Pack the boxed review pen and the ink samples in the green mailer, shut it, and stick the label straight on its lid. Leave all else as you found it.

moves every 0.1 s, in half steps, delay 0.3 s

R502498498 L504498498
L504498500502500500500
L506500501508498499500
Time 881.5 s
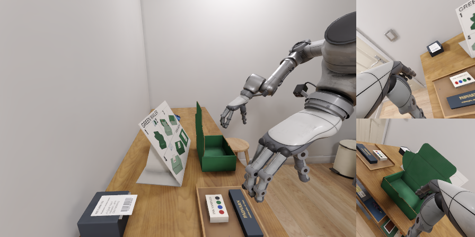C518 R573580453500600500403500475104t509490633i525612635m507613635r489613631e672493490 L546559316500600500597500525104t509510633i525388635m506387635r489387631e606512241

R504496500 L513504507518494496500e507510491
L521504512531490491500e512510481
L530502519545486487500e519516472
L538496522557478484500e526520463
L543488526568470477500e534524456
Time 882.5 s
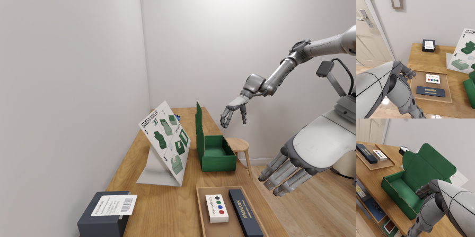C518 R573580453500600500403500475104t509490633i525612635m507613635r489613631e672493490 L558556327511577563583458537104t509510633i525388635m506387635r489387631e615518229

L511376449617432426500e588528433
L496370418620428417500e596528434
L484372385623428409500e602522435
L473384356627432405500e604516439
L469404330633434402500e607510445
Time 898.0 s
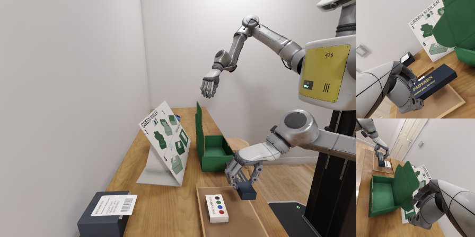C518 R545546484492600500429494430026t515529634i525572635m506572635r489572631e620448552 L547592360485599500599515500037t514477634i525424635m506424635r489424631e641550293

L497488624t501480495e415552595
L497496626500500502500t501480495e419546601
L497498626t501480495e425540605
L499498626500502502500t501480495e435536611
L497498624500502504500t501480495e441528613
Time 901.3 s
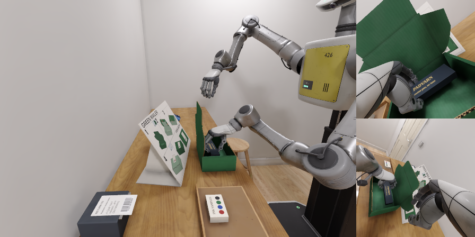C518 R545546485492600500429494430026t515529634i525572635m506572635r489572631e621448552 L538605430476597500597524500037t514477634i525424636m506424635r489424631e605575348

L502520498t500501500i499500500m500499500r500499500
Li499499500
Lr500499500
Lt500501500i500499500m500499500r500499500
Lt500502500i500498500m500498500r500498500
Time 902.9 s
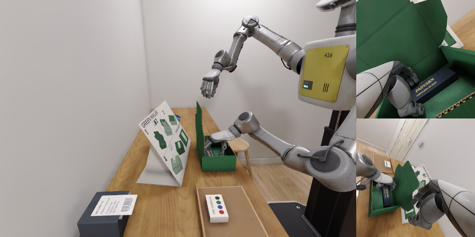C518 R545546485492600500429494430026t515529634i525572635m506572635r489572631e621448552 L538609430475597500597525500056t512488634i525415635m506415636r489415631e607577348

L536432458496520496500t500501500i500499500m500499500r500499500
L527452436496532494500t499504500i500496500m500496500r500496500e507454406
L519466420496540494500t499506500i500494500m500494500r500494500e519438382
L509480412494542494500t499509500i500491500m500490500r500490500e529424370
L503490410494544494500t498510500i500489500m500489501r500489500
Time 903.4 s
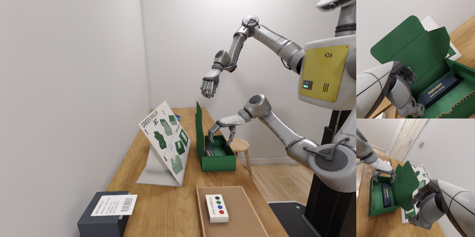C518 R545546485492600500429494430026t515529634i525572635m506572635r489572631e621448552 L547589426476597501597524493063t512489634i525409636m506410635r489409631e605573341

L499496410496544494500t498511500i500489500m500489500r500489500
L497498408496544494500t498511499m500489500r500490500
L495500408496544494500t499508499i500492499m500492499r500492500
L493500408496544494500m500495500
L493500410496544494500
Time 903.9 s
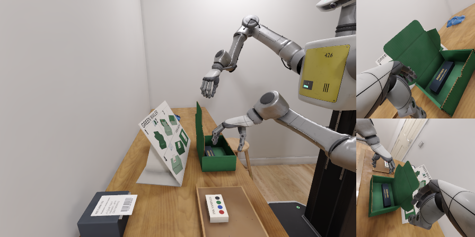C518 R545546485492600500429494430026t515529634i525572635m506572635r489572631e621448552 L550585404482598503588518456088t510501634i525396636m506397636r489396632e614554310

L491500410496542492500
L481504414496542492500
L467506418496542494500
L451510425496542494500
L443514431494542494500
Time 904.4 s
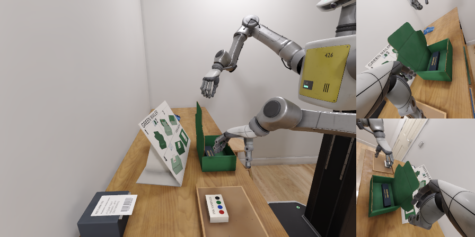C518 R545546485491600500429494430026t515529634i525572635m506572635r489572631e621448552 L548586381489599504565511425104t509509633i525388635m506388635r489388632e623524291

L439514437494542494500
L441516441494542494500
L449522449496542494500
L460532460496542494500
L476534476496534494500
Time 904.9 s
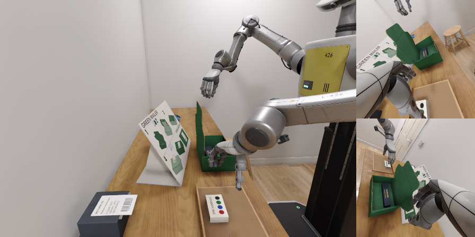C518 R545546485491600500429494430026t515529634i525572635m506572635r489572631e620448552 L536590362495600503532504405104t509509633i525388635m506388635r489388632e614509293

L490530490494522496500
L500518498496510498500
L504506500498504500500
hold
hold
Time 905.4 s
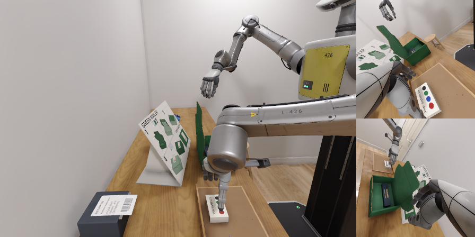C518 R545546484492600500429494430026t515529634i525572635m506572635r489572631e621448552 L527597353500600501501501400104t509509633i525388635m506388635r489388632e603518302

hold
hold
L500498502
L502498504
hold
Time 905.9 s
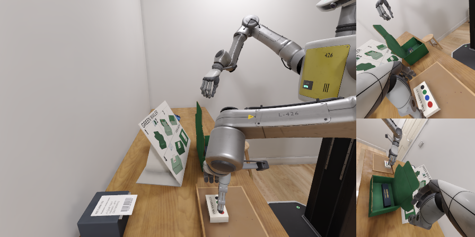C518 R545546485491600500429494430026t515529634i525572635m506572635r489572631e621448552 L527599353500600500499500400104t509509633i525388635m506388635r489388632e602519303

hold
hold
L502508500
L502518498e494508508
L502534498e492518512
L502542498500498500500e490524514
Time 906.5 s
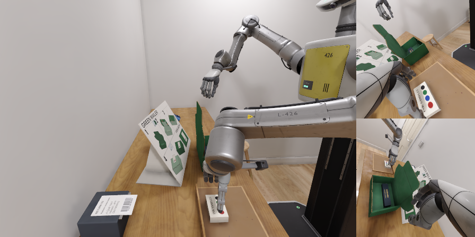C518 R545546485492600500429494430026t515529634i525572635m506572635r489572631e621448552 L527599353500600500499500400104t509509633i525388635m506388635r489388632e602519303

L504544500
L502536500t501496501i500504501m500501500r500501500
L502528500t501493501i500507501m500505500r500504500
L504518502t502490501i500510501m500508500r500508500
L502506502t502489500i500510500m500511500r500510500
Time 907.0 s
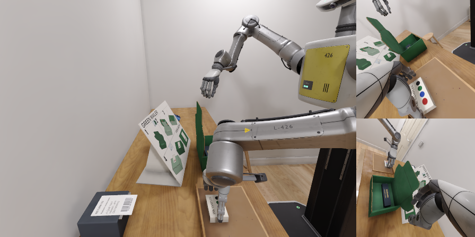C518 R545546485491600500429494430026t515529634i525572635m506572635r489572631e621448552 L527608352501600500500500400104t509509633i525388635m506388635r489388632e601523305

L502500500i500499500m500510500r500510500
Lt499498501i499500500m500499500r500503500
Lt500489502i499504501m500499500
L502496500t500480502i499510501m500501500r500502500
L502488502t500481501i500509501m500503500
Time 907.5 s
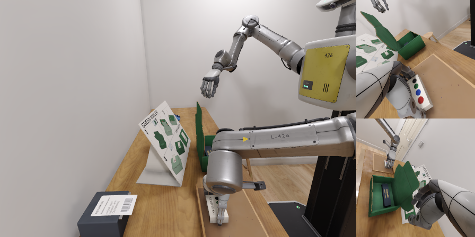C518 R545546485492600500429494430026t515529634i525572635m506572635r489572631e621448552 L527612352500600500500500400087t510500634i525397636m506398635r489398631e601526306

L504474504t500481500i500511501m500505500r500504500
L508448508t500482500m500506500
L516428516t500483500
L532416534t500482500m500505500r500505501e516450476
L549416553t500482500e518446476
